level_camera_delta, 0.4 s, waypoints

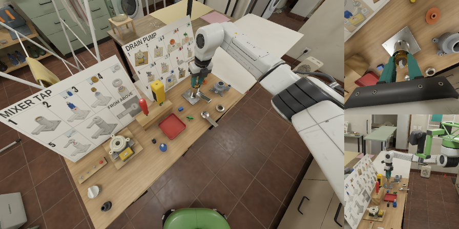R 127 462 422, 0 100 0, 95 0 32, 30. Base. Head 0 63. Camera 573, 0 89 45, 100 0 0

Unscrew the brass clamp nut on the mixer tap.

R501499500500399500471 B500500500 E500499
